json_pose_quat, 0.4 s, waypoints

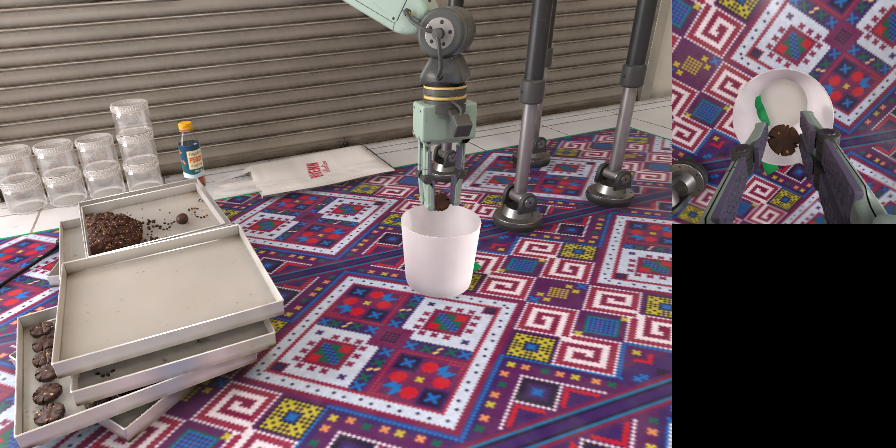R 367 275 167, 3 6 -100, 98 -19 2, 33. Camera 761 952 506, -27 -85 -45, -94 33 -5
{"arm": {"position": [0.367, 0.275, 0.167], "rotation": [0.015, -0.770, -0.637, -0.033], "gripper": 0.033}}

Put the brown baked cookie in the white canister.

{"arm": {"position": [0.370, 0.281, 0.091], "rotation": [0.016, -0.770, -0.637, -0.033], "gripper": 0.031}}
